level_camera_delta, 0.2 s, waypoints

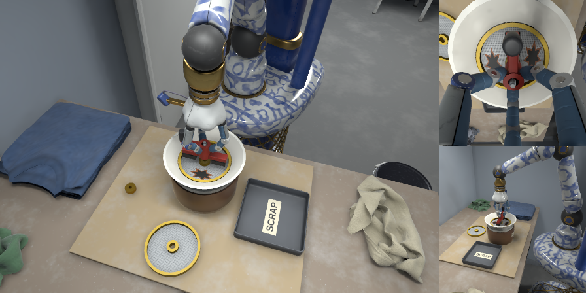R -17 516 443, 0 100 0, 73 0 68, 21, tips 0 -17 146, 16 10 146, -16 10 146. Base. Camera 1507, 3 76 65, 100 -4 0

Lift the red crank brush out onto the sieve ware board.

R500465501500501500486t500516492i480488488m519489489 B500500500
